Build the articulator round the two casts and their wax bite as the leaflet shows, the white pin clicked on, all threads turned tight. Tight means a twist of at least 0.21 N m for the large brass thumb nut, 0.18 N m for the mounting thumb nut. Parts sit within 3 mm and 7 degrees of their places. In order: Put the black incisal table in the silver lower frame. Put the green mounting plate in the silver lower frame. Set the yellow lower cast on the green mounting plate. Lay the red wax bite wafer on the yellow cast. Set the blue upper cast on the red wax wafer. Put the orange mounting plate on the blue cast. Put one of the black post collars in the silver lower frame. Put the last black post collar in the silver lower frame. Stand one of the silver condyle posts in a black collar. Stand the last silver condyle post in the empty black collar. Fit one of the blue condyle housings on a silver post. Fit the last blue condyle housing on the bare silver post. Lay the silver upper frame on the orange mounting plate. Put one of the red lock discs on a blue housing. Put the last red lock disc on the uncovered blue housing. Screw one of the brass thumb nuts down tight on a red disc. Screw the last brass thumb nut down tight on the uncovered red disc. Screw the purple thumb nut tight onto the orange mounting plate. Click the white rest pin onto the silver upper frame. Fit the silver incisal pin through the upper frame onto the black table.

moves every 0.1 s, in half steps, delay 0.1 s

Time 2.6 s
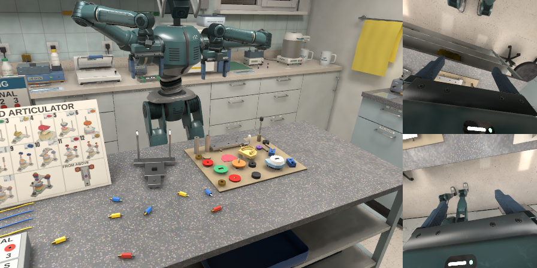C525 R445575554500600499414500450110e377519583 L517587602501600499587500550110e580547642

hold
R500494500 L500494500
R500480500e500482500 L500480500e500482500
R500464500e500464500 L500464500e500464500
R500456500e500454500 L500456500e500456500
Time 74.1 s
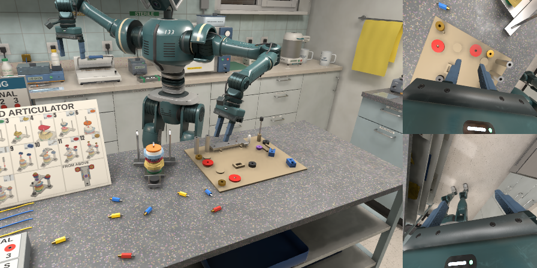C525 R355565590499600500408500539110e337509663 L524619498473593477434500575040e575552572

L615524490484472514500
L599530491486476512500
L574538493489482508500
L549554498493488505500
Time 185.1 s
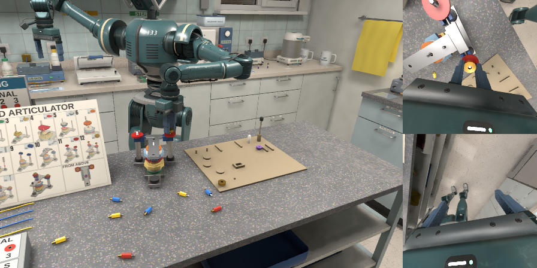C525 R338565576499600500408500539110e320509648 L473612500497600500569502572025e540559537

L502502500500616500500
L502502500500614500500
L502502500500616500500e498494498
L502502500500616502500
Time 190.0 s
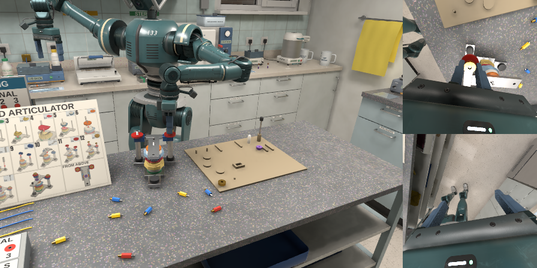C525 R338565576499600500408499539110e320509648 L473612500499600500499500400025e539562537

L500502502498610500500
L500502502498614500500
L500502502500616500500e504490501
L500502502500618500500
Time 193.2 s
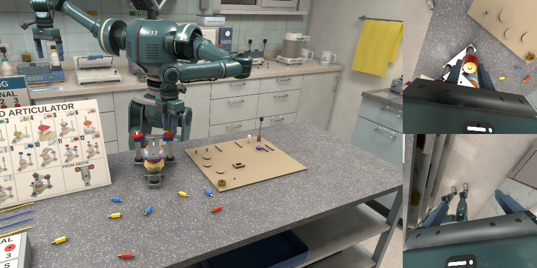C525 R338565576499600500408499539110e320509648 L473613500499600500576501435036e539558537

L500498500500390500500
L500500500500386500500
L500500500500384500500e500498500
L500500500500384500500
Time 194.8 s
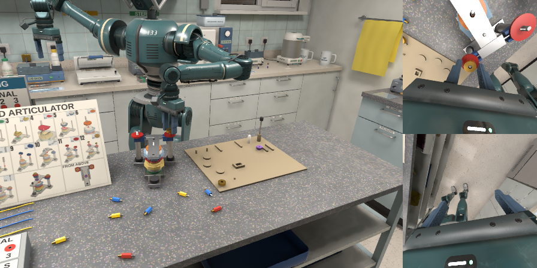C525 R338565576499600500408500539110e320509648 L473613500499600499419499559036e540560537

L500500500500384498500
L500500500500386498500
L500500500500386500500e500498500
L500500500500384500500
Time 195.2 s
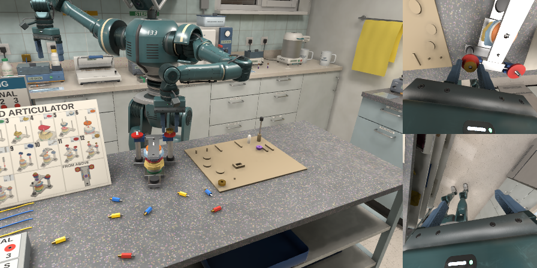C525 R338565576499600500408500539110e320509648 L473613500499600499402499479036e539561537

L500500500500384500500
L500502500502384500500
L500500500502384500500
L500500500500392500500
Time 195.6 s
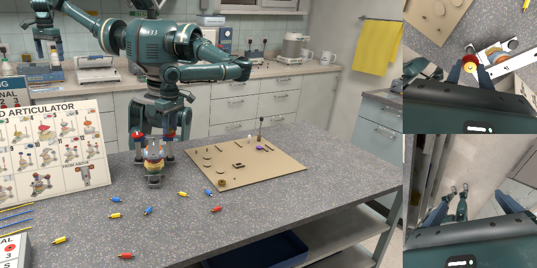C525 R338565576499600500408499539110e320509648 L473613500499600499451499413036e539562537

L500500500500430500500
hold
L500500500500496500500
hold
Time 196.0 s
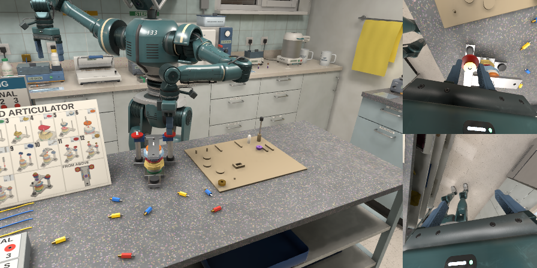C525 R338565576499600500408500539110e320509648 L473613500499600499501499400036e539562538

hold
L500500500500500500485
hold
hold
hold
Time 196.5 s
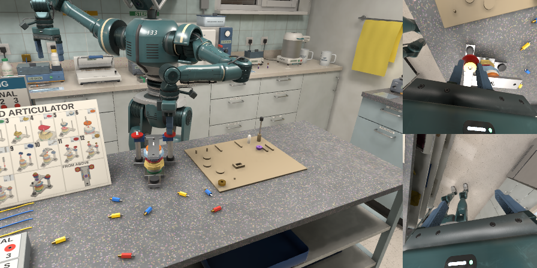C525 R338565576499600500408500539110e320509648 L473613500499600499502499400026e539562538

L500500500500508500500
L500500500500548500500
L500502500500590500500e500492498
L500502502500612500500
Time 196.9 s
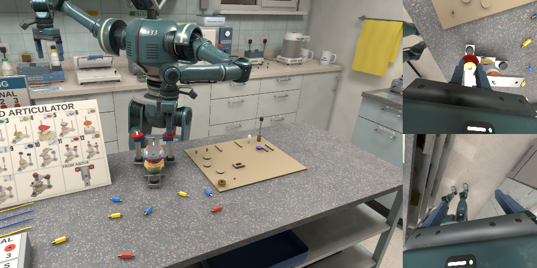C525 R338565576499600500408500539110e320509648 L473613500499600499488499401025e539562537

L500502502500614500500
L500502502500616500500
L500502502500612500500
L500502502500586500500
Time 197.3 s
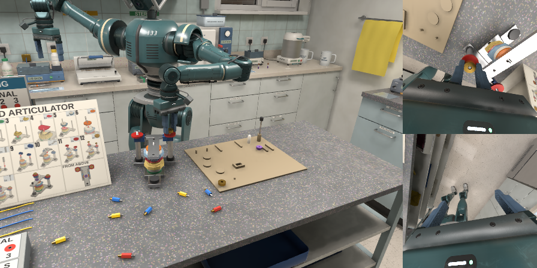C525 R338565576499600500408499539110e320509648 L473613499499600500419499441025e539561537

L500502502500556500500
L500502502500542500500
L500502502500538500500
L502502502500538500500
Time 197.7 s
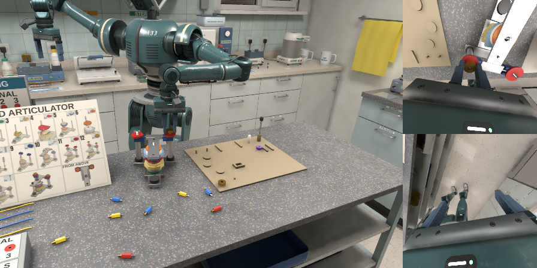C525 R338565576499600500408499539110e320509648 L473613499499600500401499487025e539561537

L502502502500544500500
L502502502500570502500
L502502502500596502500e506492503
L502502502500612500500
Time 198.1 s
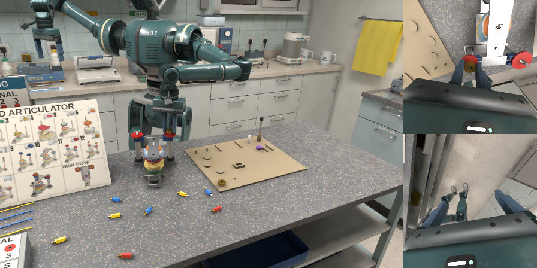C525 R337565576499600500408500539110e320509648 L473613499499600499403499524025e539561537

L502502502500616500500
L502502502500616500500
L502502502500614500500
L502502502498616500500
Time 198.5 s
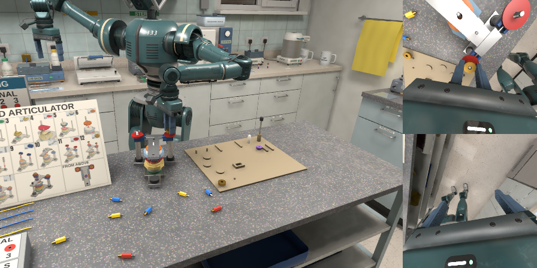C525 R337565576499600500408500539110e320509648 L472613499499600500461500592025e539560537

L502502502498616500500
L502502500500616500500
L502502500500616500500e502492500
L502502500500616500500
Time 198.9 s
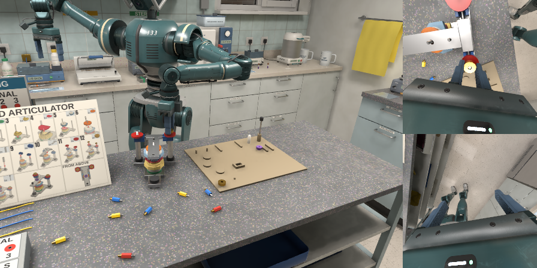C525 R338565576499600500408500539110e320509648 L472613500499600499534501594025e539560537

L502502500500616500500
L502502500500616500500
L502502500500616500500
L502502500498616500500
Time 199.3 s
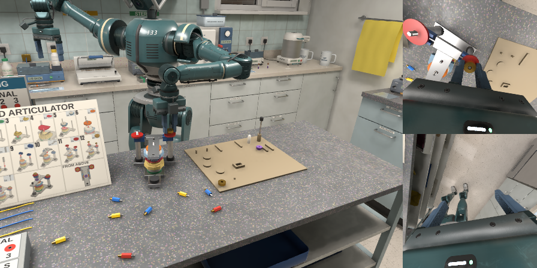C525 R338565576499600500408500539110e320509648 L473613500499600500593501537025e539559537

L502502500498616502500
L500502500500616500500
L500502500500608500500
L500502500500568500500
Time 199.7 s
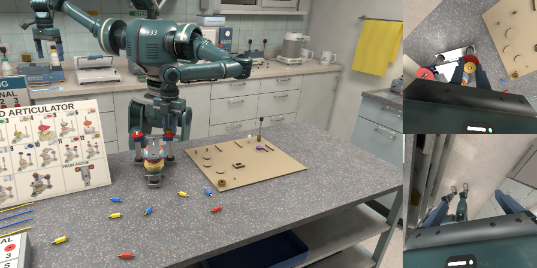C525 R338565576499600500408500539110e320509648 L473613500499600499589501455025e539559537

L500502500500526500511
hold
hold
hold
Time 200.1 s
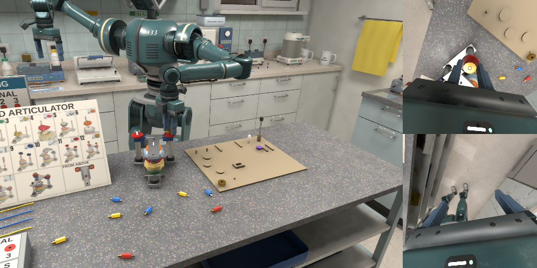C525 R338565576499600500408500539110e320509648 L473613500499600499571500430036e539559537

L500498500500492500500
L500498500500454500500e498494498
L500498500500410500500
L500498500500388500500
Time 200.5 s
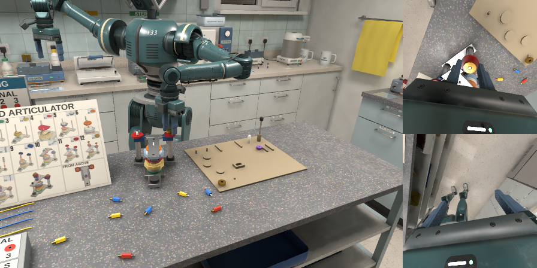C525 R338565576499600500408499539110e320509648 L473613500499600499585501448036e540558537

L500500500500386500500
L500500500500384500500
L500500500502384500500
L500500500502384500500
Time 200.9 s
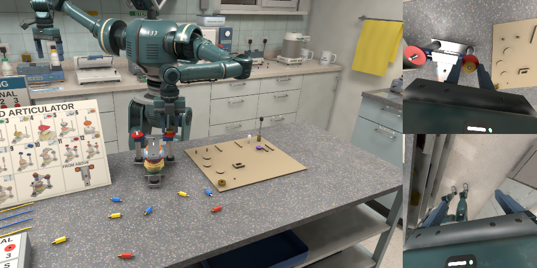C525 R338565576499600500408499539110e320509648 L473613500499600499598501518036e539559537

L500500500500384500500e500498500
L498500500500384500500
L500500500500384500500
L500500500500384500500
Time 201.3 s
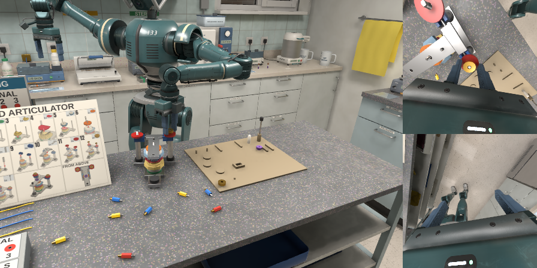C525 R338565576499600500408499539110e320509648 L473613500499600499551501586036e539559537

L500500500500384500500
L500500500500386500500
L500500500500386500500e502494500
L500500500500384500500
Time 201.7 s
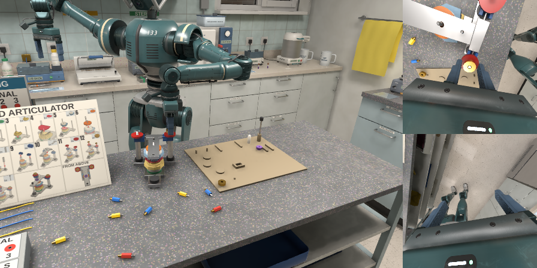C525 R338565576499600500408499539110e320509648 L473613500499600499460500592036e540560537

L500500500500384500500
L500500500502384500500
L500500500502386500500
L500500500500384500500
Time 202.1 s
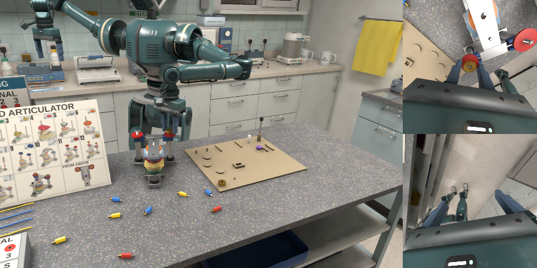C525 R338565576499600500408500539110e320509648 L473613500499600499408499540036e540560537

L500500500500384498500
L500500500500384498500
L500500500500386500500
L500500500500384500500
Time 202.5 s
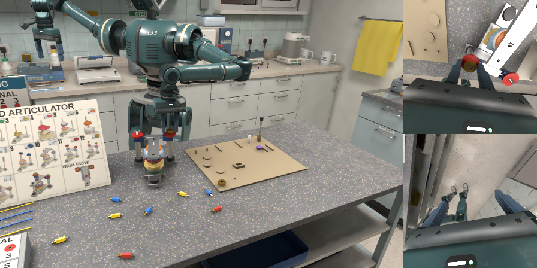C525 R338565576499600500408500539110e320509648 L473613500499600499409499458036e539561537

L500500500502384500500e502496500
L500500500502384500500
L500500500500392500500
L500500500500430500500
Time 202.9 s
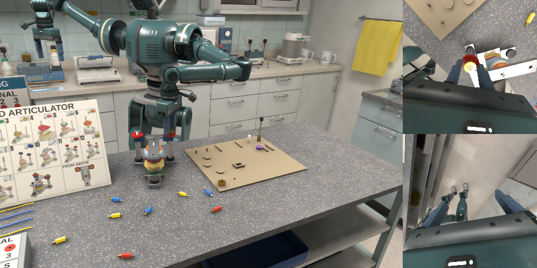C525 R338565576499600500408500539110e320509648 L473613500499600500471499404036e539561537

hold
L500500500500496500500
hold
hold
L500500500500500500485
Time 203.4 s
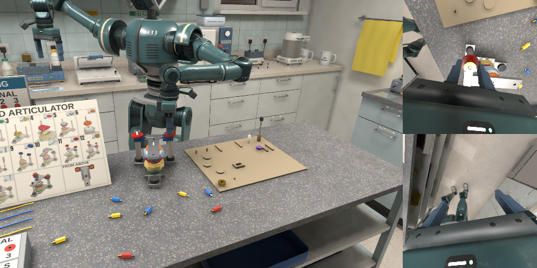C525 R338565576499600500408500539110e320509648 L473613500499600499501499400036e539562537

hold
hold
hold
L500500500500508500500
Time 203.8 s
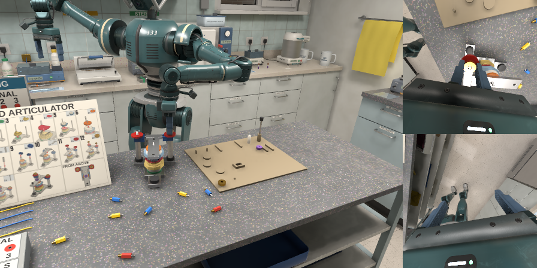C525 R338565576499600500408499539110e320509648 L473613500499600499502499400025e539562537

L500502500500548500500
L500502500500590500500
L500502502500610500500
L500502502500616500500
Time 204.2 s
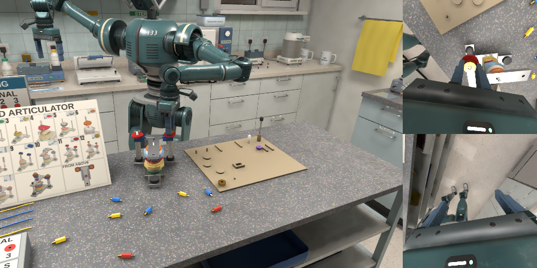C525 R338565576499600500408500539110e320509648 L473613500499600499469499405025e539562537

L500502502500616500500
L500502502500616500500
L500502502500616500500e504492501
L500502502500616500500
